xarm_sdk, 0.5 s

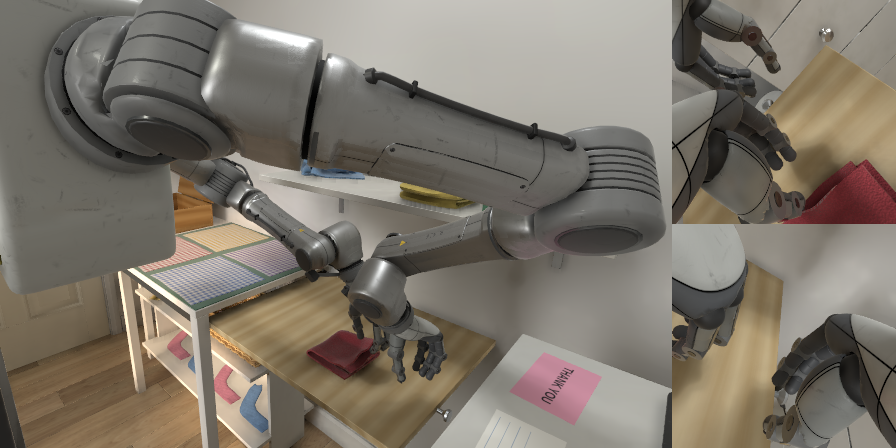R 497 -238 816, 0 0 -100, 97 -26 0, 30, tips 15 27 134, 25 73 135, 7 74 135, -11 74 131. L 530 -106 806, 19 14 -97, 3 99 15, 31, tips 15 -27 134, 25 -74 136, 6 -74 136, -12 -75 132. Base. Camera -69 -563 1299, 70 66 -29, 69 -72 2
right.set_servo_cartesian([497.2, -237.9, 816.3, 179.9, 0.0, 75.0])
right.set_gripper_position(246)
right.move_thumb(14.8, 27.5, 134.2)
right.move_index(24.7, 73.4, 135.3)
right.move_middle(6.8, 74.0, 135.4)
right.move_ring(-11.3, 74.1, 131.5)
left.set_servo_cartesian([529.9, -105.7, 806.3, 171.3, 10.4, 176.4])
left.set_gripper_position(254)
left.move_thumb(14.7, -27.0, 134.2)
left.move_index(25.0, -74.1, 135.8)
left.move_middle(6.5, -74.4, 135.6)
left.move_ring(-11.8, -75.0, 131.8)
base.move(0.0, 0.0, 0.0)

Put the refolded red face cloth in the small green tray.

right.set_servo_cartesian([497.3, -238.2, 816.2, 179.8, 0.0, 75.0])
right.set_gripper_position(248)
right.move_thumb(14.9, 27.2, 134.1)
right.move_index(24.7, 73.3, 135.3)
right.move_middle(6.1, 74.7, 135.2)
left.set_servo_cartesian([525.7, -69.1, 838.3, 174.0, 13.6, 178.8])
left.move_thumb(14.2, -27.2, 134.2)
left.move_index(25.0, -74.2, 135.8)
left.move_middle(6.5, -74.5, 135.6)
left.move_ring(-11.7, -75.1, 131.7)
